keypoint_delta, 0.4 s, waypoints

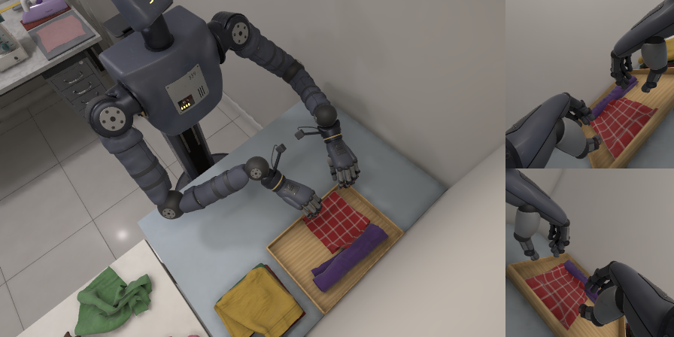R 114 909 351, 37 91 -17, 79 -41 -46, 28, tips 15 25 125, 21 69 126, 4 68 126, -13 69 122, -28 71 110. L 214 908 433, 11 91 -39, -32 40 86, 28, tips 15 -25 124, 21 -68 126, 4 -68 125, -12 -69 122, -27 -71 109. Base. Camera 1835, -7 88 48, 100 8 0

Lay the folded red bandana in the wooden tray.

R496493503497502502504498498t500500500i500500500m500500500r501501500l500500500 L498494505497502505500498497t500500500i500500500r500500500l500500500 B500500500
